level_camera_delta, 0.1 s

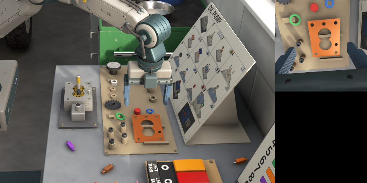R 60 664 1009, -1 99 11, 99 0 10, 98. Base. Camera 766, 3 53 85, 100 -5 0

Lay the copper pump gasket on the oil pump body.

R509530493501500500500 B500500500
